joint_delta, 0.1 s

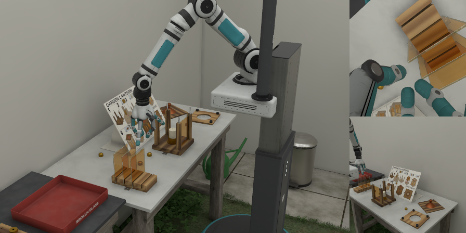R joints -47 37 106 -1 37 48, 412 381 230, 0 -1 -100, 100 0 0, 18, tips 0 -17 147, 112 -36 130, 10 14 147, -10 14 147, -113 -36 129. Torso joints 839. Base. Camera -481 1839 1073, 41 -82 -41, -89 -45 -1

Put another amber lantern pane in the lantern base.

R474551426504519522501i500499499m500500500r500500500l500500500 B500500500
